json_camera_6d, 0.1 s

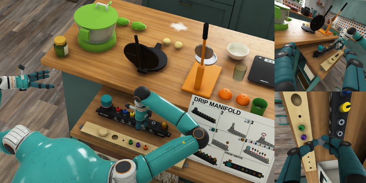R 22 162 1915, 1 64 77, 39 -71 58, 9, tips 0 -14 144, 12 11 146, -12 13 146. L -409 -53 1881, 94 -9 33, 34 41 -85, 126, tips 0 75 145, 12 -74 147, -12 -74 147. Base. Camera 2365, 3 -70 -71
{"right": {"position": [0.022, 0.162, 1.915], "rotation": [-0.919, -0.301, 0.254, 0.394, -0.711, 0.583], "gripper": 0.009, "thumb": [0.000, -0.014, 0.144], "index": [0.012, 0.011, 0.146], "middle": [-0.012, 0.013, 0.146]}, "left": {"position": [-0.409, -0.053, 1.881], "rotation": [0.062, -0.909, -0.411, 0.337, 0.407, -0.849], "gripper": 0.126, "thumb": [0.000, 0.075, 0.145], "index": [0.012, -0.074, 0.147], "middle": [-0.012, -0.074, 0.147]}, "base": [0.000, 0.000, 0.000]}

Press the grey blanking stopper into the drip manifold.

{"right": {"position": [0.008, 0.128, 1.948], "rotation": [-0.919, -0.303, 0.253, 0.394, -0.714, 0.578], "gripper": 0.000, "thumb": [0.000, 0.013, 0.128], "index": [0.012, -0.009, 0.135], "middle": [-0.012, -0.011, 0.134]}, "left": {"position": [-0.409, -0.053, 1.880], "rotation": [0.061, -0.909, -0.412, 0.336, 0.407, -0.849], "gripper": 0.126, "thumb": [0.000, 0.075, 0.145], "index": [0.012, -0.074, 0.147], "middle": [-0.012, -0.074, 0.147]}, "base": [0.000, 0.000, 0.000]}
